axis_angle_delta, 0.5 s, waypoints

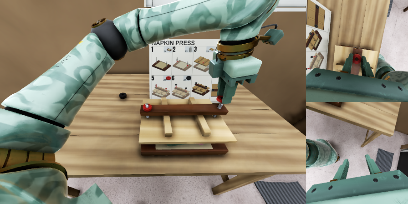R 363 -341 148, 34 25 -91, 87 -45 20, 50. L 553 9 170, 12 -22 -97, -86 -51 1, 25. Base. Head 34 41. Camera 233 47 359, 62 43 -66, 57 -82 0

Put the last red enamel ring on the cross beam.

right position: 0.0 0.0 0.0
left position: 0.0 -0.3 -0.4; gripper: 0.0
base: 0.0 0.0 0.0
head: -0.2 0.0
